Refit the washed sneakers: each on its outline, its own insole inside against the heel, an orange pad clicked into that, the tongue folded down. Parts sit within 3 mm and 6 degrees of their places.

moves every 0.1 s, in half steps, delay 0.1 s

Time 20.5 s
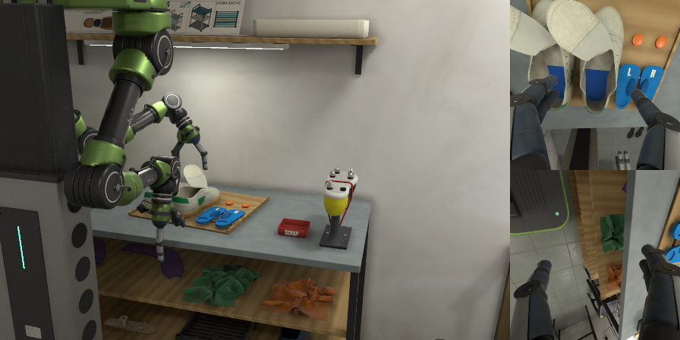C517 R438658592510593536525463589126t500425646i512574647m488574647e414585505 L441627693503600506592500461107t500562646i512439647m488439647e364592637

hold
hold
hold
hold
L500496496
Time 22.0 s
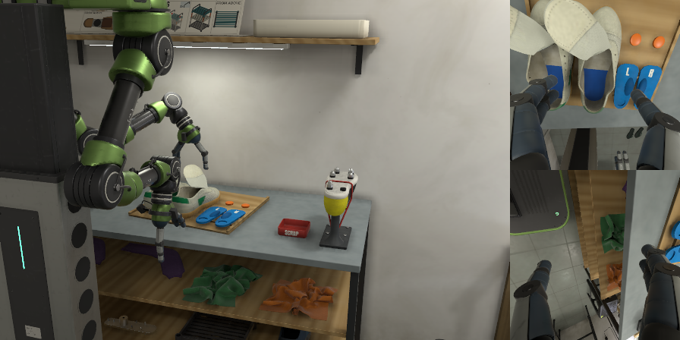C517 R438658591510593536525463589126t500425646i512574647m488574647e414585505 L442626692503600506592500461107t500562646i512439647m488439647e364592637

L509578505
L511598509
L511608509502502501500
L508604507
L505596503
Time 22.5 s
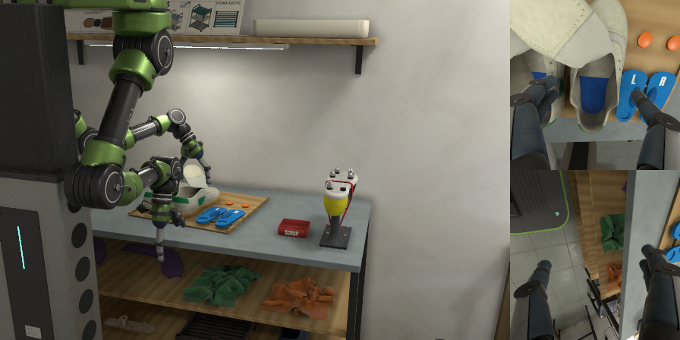C517 R438658591510593536525463589126t500425646i512574647m488574647e414585505 L444643694502600506592500461107t500562646i512439647m488439647e365592637

L502588501
L500576500
L498564499
L498542499
hold
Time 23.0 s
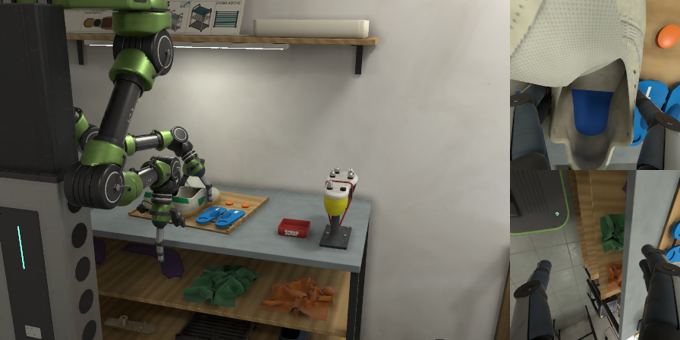C517 R438658591510593536525463589126t500425646i512574647m488574647e414585505 L445659694502600507592500460107t500562646i512439647m488439647e366590638

L497510498
Lt500496500i500499500m500503500
Lt500489500m500511500
Lt500489500
Lt500489500m500499500
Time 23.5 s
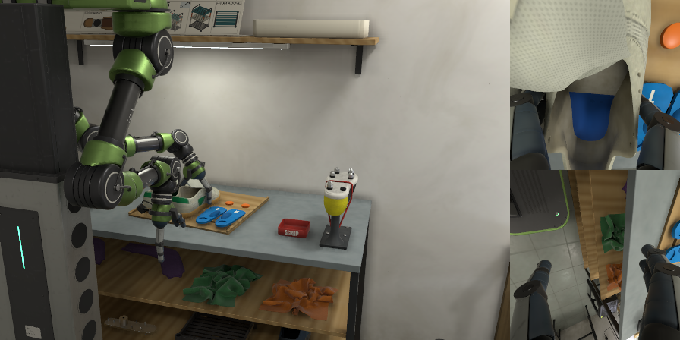C517 R438658591510593536525463589126t500425646i512574647m488574647e414585505 L445662694502600507592501460102t500559646i512438647m488441647e367590638

Lt500496500i500504500m500503500
Lt500485500i500513501m500514501
Lt500474499i500523502m500525501
Lt500469498i500525502m500526501
L497496498t500468497i500526501m500527500
L498482499
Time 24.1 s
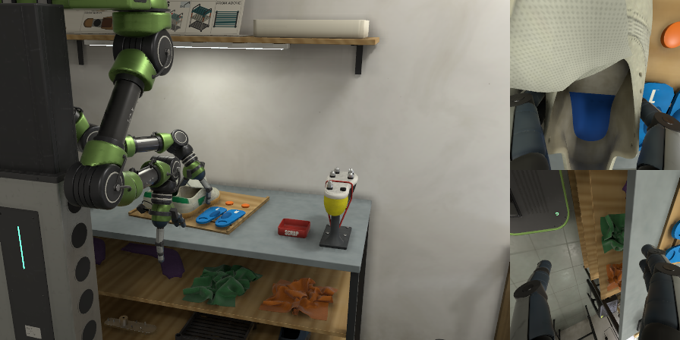C517 R438658591510593536525463589126t500425646i512574647m488574647e414585505 L445662694502600507592501460095t500554645i512440647m488444647e367590638

L498464499t500468497m500526499
L500436500
L498416499
L498398499
L498392499
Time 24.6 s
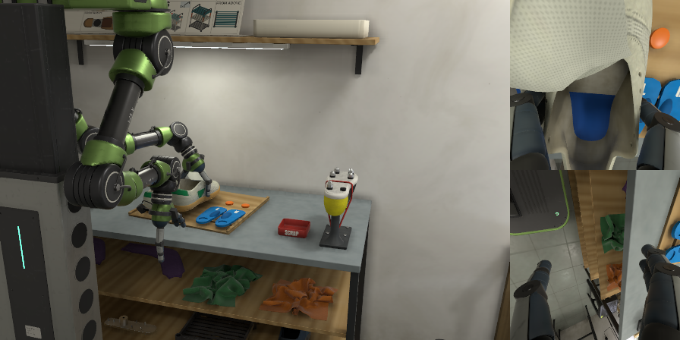C517 R438658591510593536525463589126t500425646i512574647m488574647e414585505 L445652694503600507592500460095t500554645i512440647m488444647e365591637

L498400499
L498420499
L498448499
hold
hold
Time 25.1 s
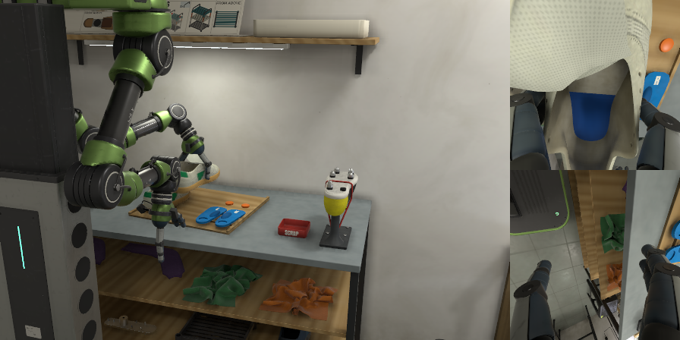C517 R438658591510593536525463589126t500425646i512574647m488574647e414585505 L445637694503600507592500460095t500554645i512440647m488444647e366591637

hold
hold
hold
L497472498
L490448501
L467422509500498500500
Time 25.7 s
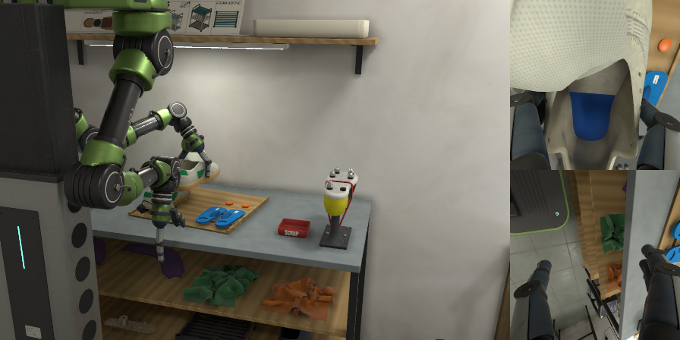C517 R438658591510593536525463589126t500425646i512574647m488574647e414585505 L445635694502600507592500460095t500554645i512440647m488444647e366591638

L439416518500496500500
L408432528500494500500
L384456537500492500500
L368478542499492502500
L362490543499492502500
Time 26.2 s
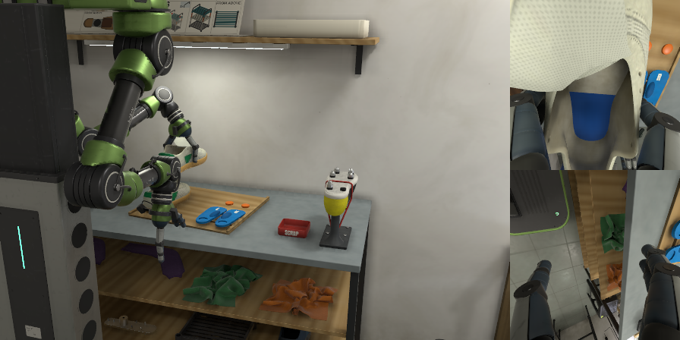C517 R438658591510593536525463589126t500425646i512574647m488574647e414585505 L433622699503600507593500463095t500554645i512440647m488444647e361593639

L360496542499492502500
L362496543500490500500
L362498543500490500500
L362496543502490501500
L362498543501492503500
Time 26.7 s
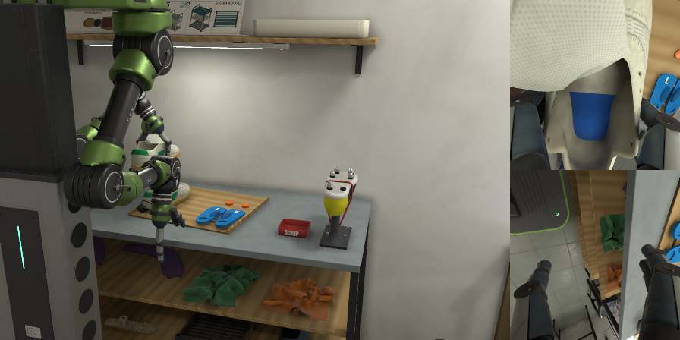C517 R438658591510593536525463589126t500425646i512574647m488574647e414585505 L402621709502600507595500469095t500554645i512440647m488444647e348597639

L362496543501492503500
L362498543501492503500
L362498543502490501500
L363496541503490499500
L363496541504488500500
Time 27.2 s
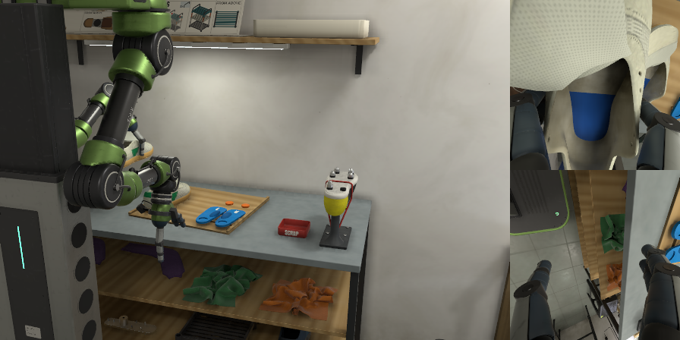C517 R438658591510593536525463589126t500425646i512574647m488574647e414585505 L377621718501600507597501474095t500554645i512440647m488444647e337598641

L363496541505486499500
L363496541508484498500
L363496541510484499500
L363496541509484501500
L363496541508486502500
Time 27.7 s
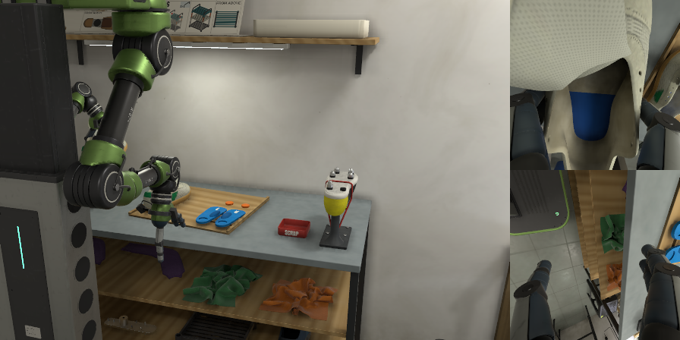C517 R438658591510593536525463589126t500425646i512574647m488574647e414585505 L349621727502599512599500484094t500554645i512440647m488444647e327598643

L363498541506486501500
L365504542503488502500
L370518541500492504500
L392550535493500505500
L419582525486508504500
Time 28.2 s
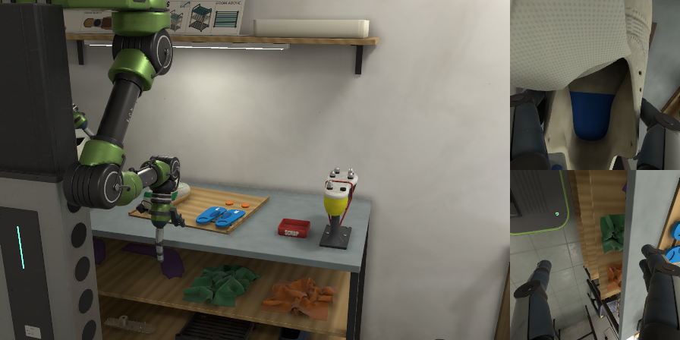C517 R438658591510593536525463589126t500425646i512574647m488574647e414585505 L319623737500599514600501493094t500553645i512440647m488444647e317595649

L451610513487508502500
L476622505
L494612499
L500590496
L502556497
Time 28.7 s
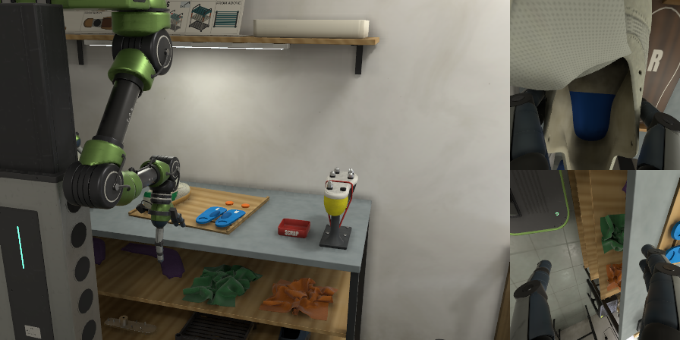C517 R438658592510593536525463589126t500425646i512574647m488574647e414585505 L311645740500600507599501489094t500553645i512440647m488444647e312591653

hold
hold
hold
hold
L502496497
hold
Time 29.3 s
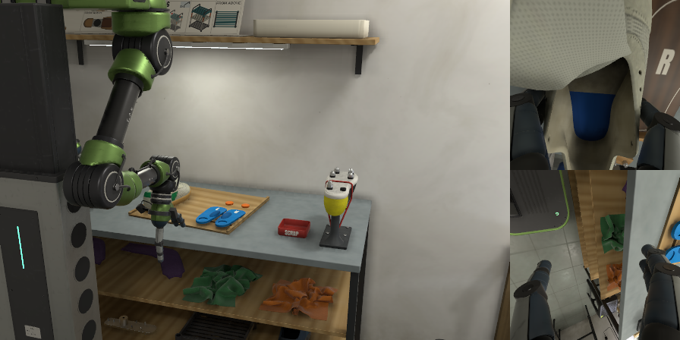C517 R438658592510593536525463589126t500425646i512574647m488574647e414585505 L311651740499600508599502489094t500553645i512440647m488444647e312591653

hold
hold
hold
L504494498
L505494499
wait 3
L500510496
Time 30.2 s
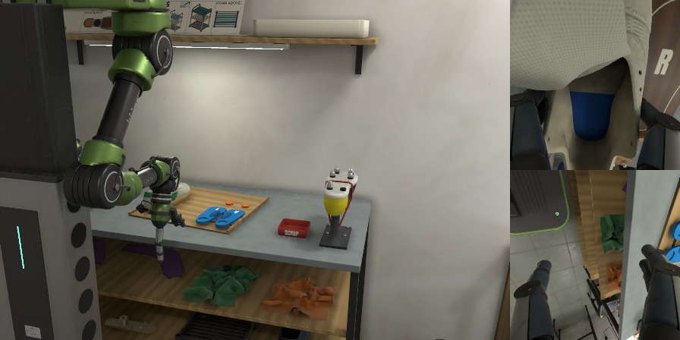C517 R438658592510593536525463589126t500425646i512574647m488574647e414585505 L311651740499600508599502489094t500553645i512440647m488444647e313591653

L499524495500502500500
L500534493
L499536495
L500532496
L500526496
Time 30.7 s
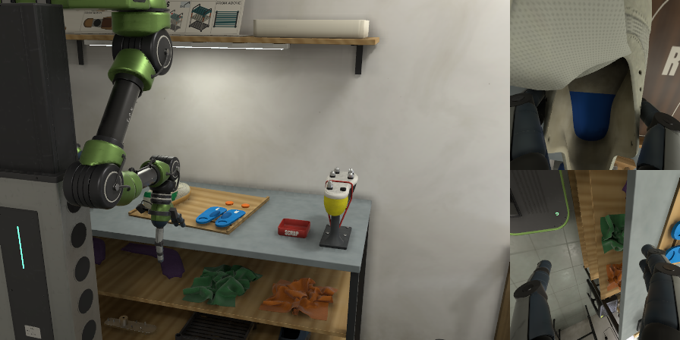C517 R438658592510593536525463589126t500425646i512574647m488574647e414585505 L311657739499600508599501488094t500553645i512440647m488444647e313591653

L500516496
hold
hold
L501498498
hold
hold
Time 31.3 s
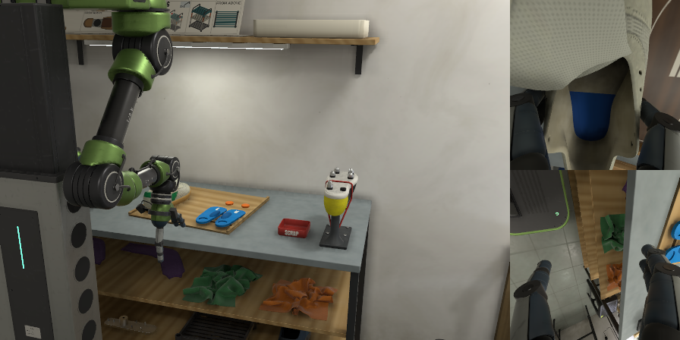C517 R438658591510593536525463589126t500425646i512574647m488574647e414585505 L311660739499600508599502488095t500554645i512440647m488444647e313591653

L501500498t500484500i500513501m500513501
Lt500500501i500500501m500500501
Lt500502500i500499500m500499500
Lt500503500i500498500m500498500
Lt500503500i500497500m500497500
Lt500508500i500495500m500495500
Lt500507500m500495500
Lt500504500i500499500m500496500
L501484498i500503500
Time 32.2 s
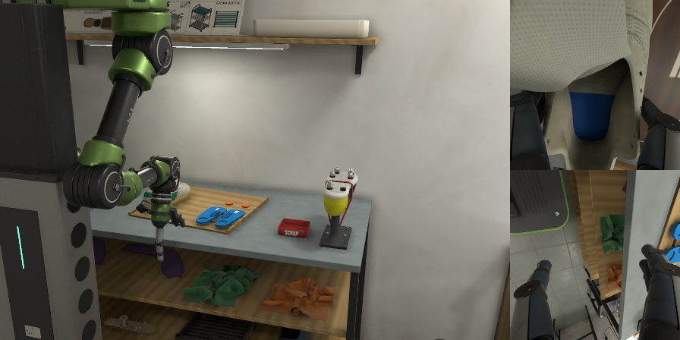C517 R438658592510593536525463589126t500425646i512574647m488574647e414585505 L311660739499600508599502488109t500562645i512434647m488438647e312591654

L501460498i500505500
L501426498m500501500
L501394498m500503500
L499372497503498499500
L500360496504498500500
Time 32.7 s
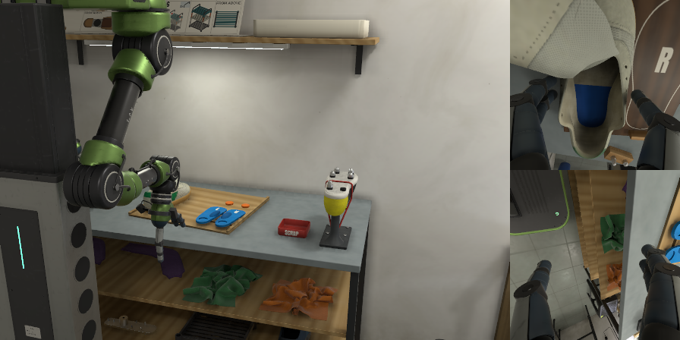C517 R438658591510593536525463589126t500425646i512574647m488574647e414585505 L311648739499600508599502488108t500563645i512438647m488437647e313591653

L515364490507494500500
L539376481513492498500
L571404469514492499500
L602438459511498497500
L624468453504506498500
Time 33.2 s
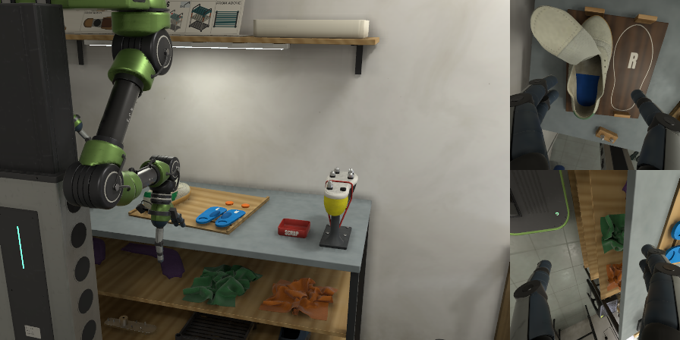C517 R438658591510593536525463589126t500425646i512574647m488574647e414585505 L318624737499599516600502493108t500563645i512438647m488438647e315594649

L635486450499512497500
L637494450495514497500
L637498450494516499500
L637498450491516499500
L637498450491518499500
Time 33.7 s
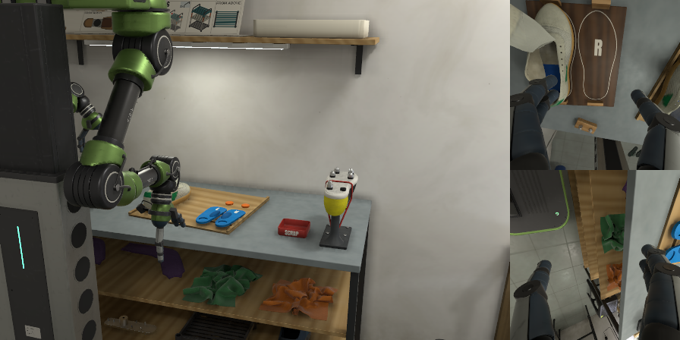C517 R438658591510593536525463589126t500425646i512574647m488574647e414585505 L345621727501599514599501485108t500563645i512438647m488438647e324599642

L637498450490518501500
L637498450490520501500
L638498448492518502500
L637498450495516501500
L638498448497514501500
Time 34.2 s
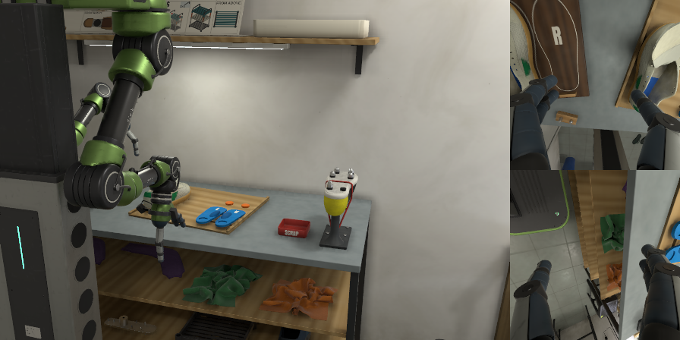C517 R438658591510593536525463589126t500425646i512574647m488574647e414585505 L370621718501600508596501473108t500563645i512438647m488438647e335599641

L637498450498512499500
L636500449499512497500
L636504449499510497500
L627522451499510497500
L613550456499508497500
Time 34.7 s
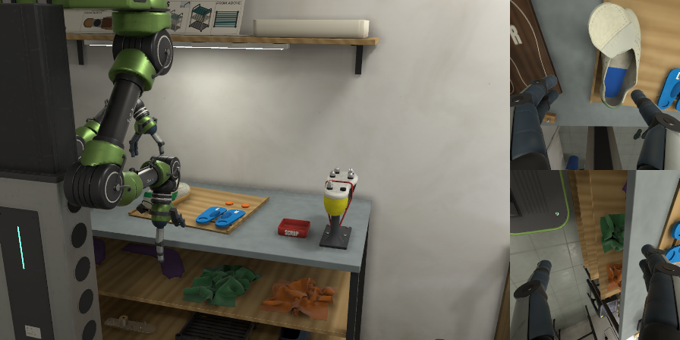C517 R438658591510593536525463589126t500425646i512574647m488574647e414585505 L398621708502600507594501465108t500563645i512438647m488438647e345598639

L584568465501506498500
L551574479501504498500
L523562488
hold
L500518496
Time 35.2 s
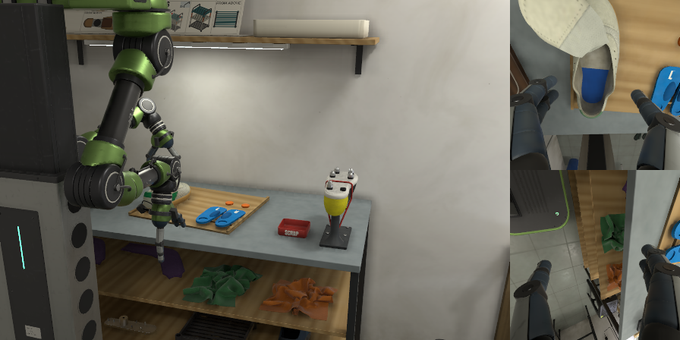C517 R438658591510593536525463589126t500425646i512574647m488574647e414585505 L414633702502600506592500461108t500563645i512438647m488438647e350598636

hold
hold
hold
L498498499
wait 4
L497498498
hold
hold
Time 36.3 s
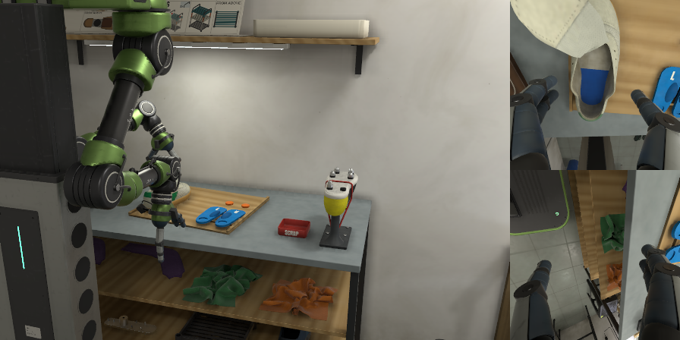C517 R438658591510593536525463589126t500425646i512574647m488574647e414585505 L415636702503600507592500461108t500563645i512438647m488438647e350599635

L498500499
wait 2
L498498499
L501508503
L501528510
L503554518
L505576524
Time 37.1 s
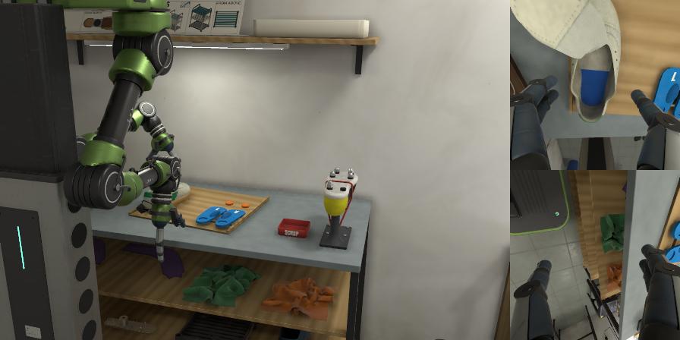C517 R438658591510593536525463589126t500425646i512574647m488574647e414585505 L415637702503600506592500461108t500563645i512438647m488438647e350599635

L506588522
L504592516
L502584508
L501576503
L498556499
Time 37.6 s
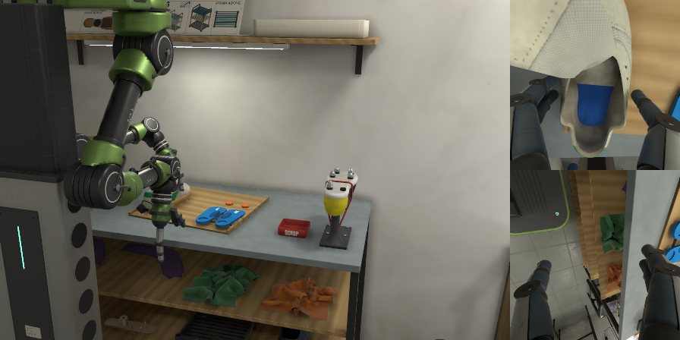C517 R438658591510593536525463589126t500425646i512574647m488574647e414585505 L416654707502600506592500461108t500563645i512438647m488438647e351597638

L498534499
hold
L498504499
Lt500491500i500507500m500508500
Lt500487500i500511500m500511500
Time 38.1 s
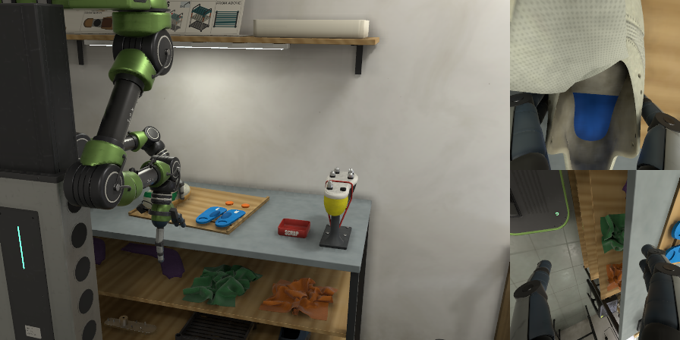C517 R438658591510593536525463589126t500425646i512574647m488574647e414585505 L416662707503600506592500461108t500563645i512438647m488438647e351597638

Lt500488500i500511500m500511500
Lt500502501i500499500m500511500
L498488499t500492501i500506501m500503500
L499472497t500479501i500515502m500511501
L499452497t500466498i500524501m500519500
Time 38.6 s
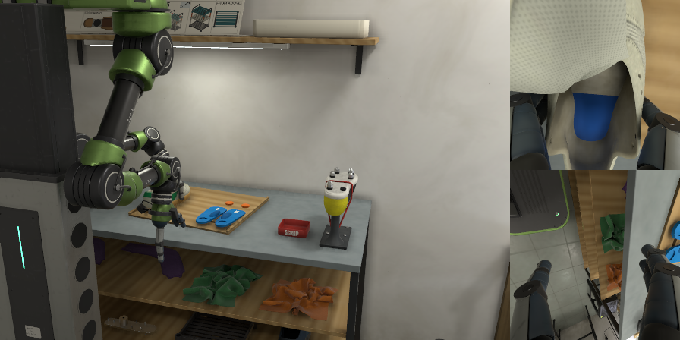C517 R438658591510593536525463589126t500425646i512574647m488574647e414585505 L416662707503600506592500461099t500560645i512441646m488447647e351597638

L501432498t500466498i500527501m500523500
L498424499t500468497i500528500m500526499
L498428499
L498444499
L498466499
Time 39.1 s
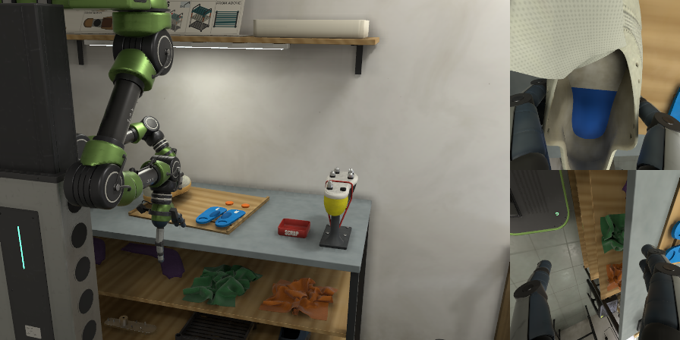C517 R438658591510593536525463589126t500425646i512574647m488574647e414585505 L416650707503600507592500461092t500553645i512442647m488446647e351597638

hold
hold
hold
hold
L474494508500498500500
L446494517500494500500
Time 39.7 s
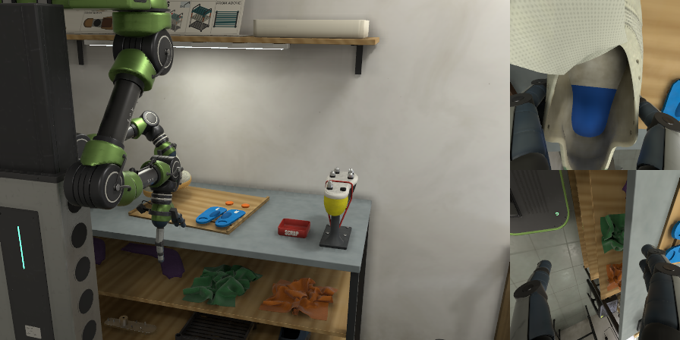C517 R438658591510593536525463589126t500425646i512574647m488574647e414585505 L416647707503600506592500461092t500553645i512443647m488446647e351597638

L414494529501490498500
L393494538503486499500
L378496543503484499500
L371496544503482499500
L371494544503482499500
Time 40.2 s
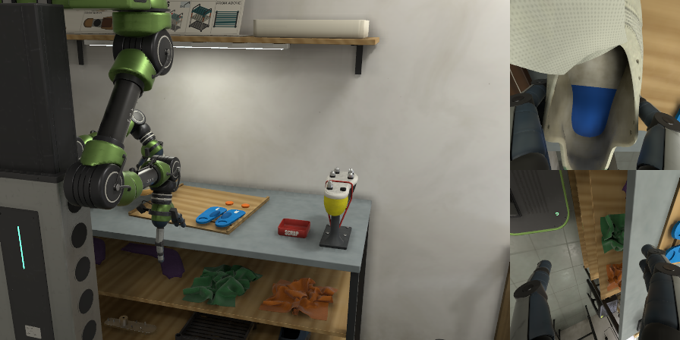C517 R438658591510593536525463589126t500425646i512574647m488574647e414585505 L402646712503600507594500466092t500553645i512443647m488446647e344599637

L371494544503484499500
L371494544502484501500
L371494544502484501500
L371494544502482501500
L372496546503482499500
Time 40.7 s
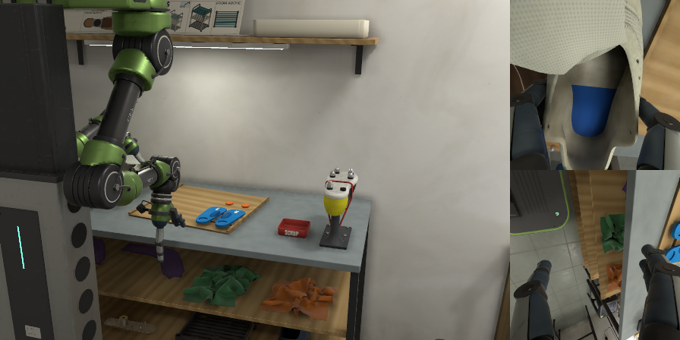C517 R438658591510593536525463589126t500425646i512574647m488574647e414585505 L374646723503600508598499479091t500553645i512443647m488447647e335600638

L375498546503482499500
L381504542503482499500
L406516531
L433524519
L465520510
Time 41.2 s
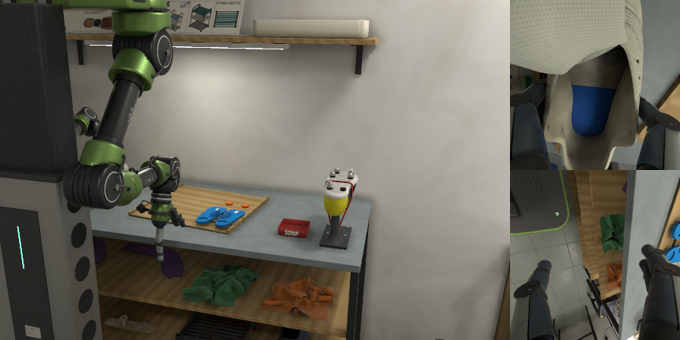C517 R438658592510593536525463589126t500425646i512574647m488574647e414585505 L349647732503599510600498491091t500553645i512443647m488446647e327599642

hold
L496502500
hold
hold
hold
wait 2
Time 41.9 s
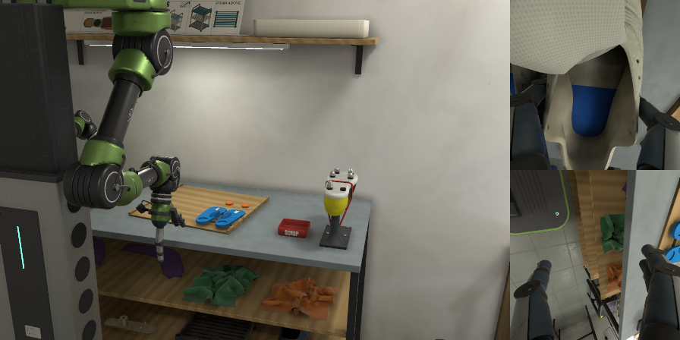C517 R438658591510593536525463589126t500425646i512574647m488574647e414585505 L345650734502599510600499492091t500553645i512443647m488447647e325598643

hold
hold
L502496497
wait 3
L501512498502498501500
L501526498
L499538497
L499540497
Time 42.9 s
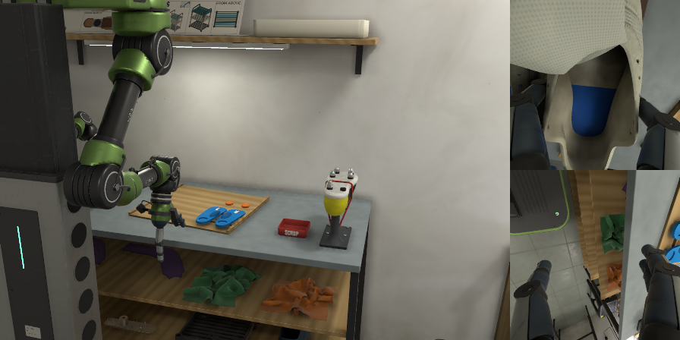C517 R438658591510593536525463589126t500425646i512574647m488574647e414585505 L345652733502599510600499492091t500553645i512443647m488447647e325599643

L499536497
L499530497
hold
L501506498
hold
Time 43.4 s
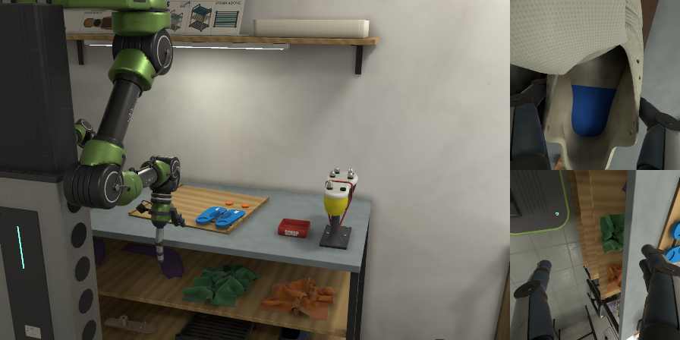C517 R438658591510593536525463589126t500425646i512574647m488574647e414585505 L345659733502599510600499492091t500553645i512443647m488447647e325599643

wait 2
L499502497
L499500497t500478499i500519501m500520500
L501498498t500492501i500507501m500507501
Lt500501500i500499500m500499500
Lt500502500i500498500m500498500
Lt500503500i500497500m500497500
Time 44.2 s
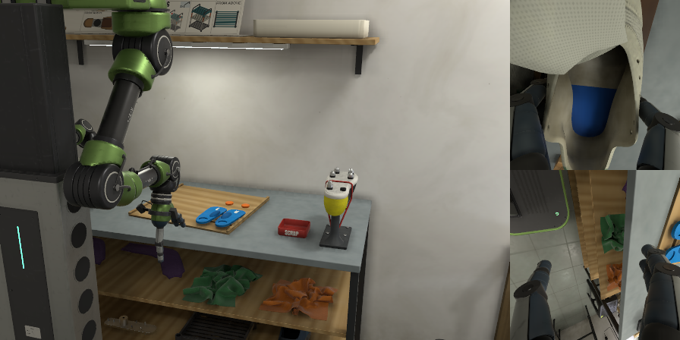C517 R438658591510593536525463589126t500425646i512574647m488574647e414585505 L345659733502599511600499492095t500555645i512441647m488445647e325599643

Lt500504500i500496500m500496500
Lt500508500i500493500m500493500
Lt500506500i500496500m500493500
Li500500499
Li500504500m500497500
L499496497i500503500
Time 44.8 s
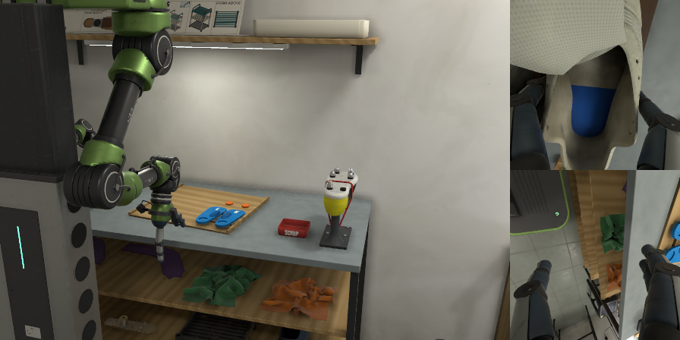C517 R438658591510593536525463589126t500425646i512574647m488574647e414585505 L345659733502599511600499492110t500563645i512436646m488436647e326599643

L499476497
L499452497m500501500
L499420497m500503500
L499396497
L501380498
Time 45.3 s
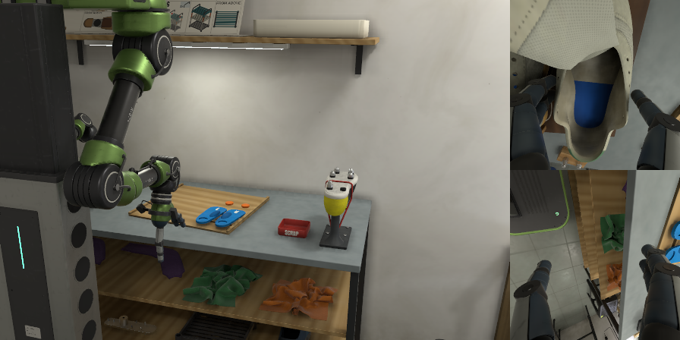C517 R438658592510593536525463589126t500425646i512574647m488574647e414585505 L345653733502599511600499492109t500563645i512438647m488436647e325599642

L501378498m500501500
L501394498
L499416497
L499446497
hold
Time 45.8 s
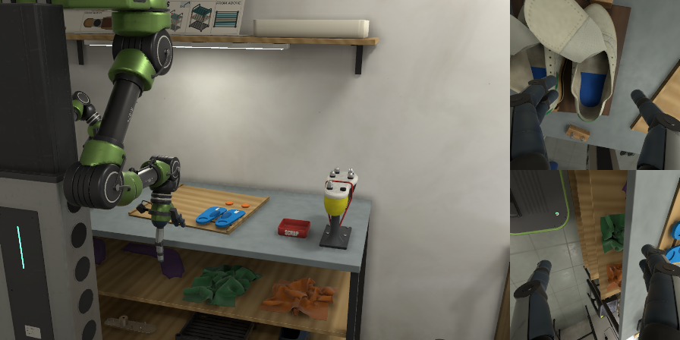C517 R438658591510593536525463589126t500425646i512574647m488574647e414585505 L345629733502599511600499492108t500563645i512438647m488438647e326597645

hold
hold
hold
hold
B500498500
B500493500
